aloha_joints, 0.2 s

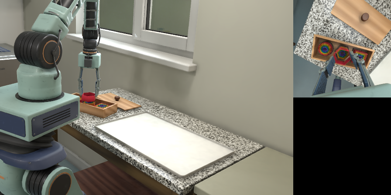R joints 0 42 25 103 -25 41 11, 497 163 90, 0 1 -100, 46 -89 -1, 59. Torso joints 372. Base. Camera -702 -750 557, 85 43 -31, 47 -88 6
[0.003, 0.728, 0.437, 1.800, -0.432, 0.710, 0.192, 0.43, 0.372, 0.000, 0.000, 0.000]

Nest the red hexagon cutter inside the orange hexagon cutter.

[-0.009, 0.755, 0.420, 1.800, -0.444, 0.683, 0.201, 0.39, 0.372, 0.000, 0.000, 0.000]
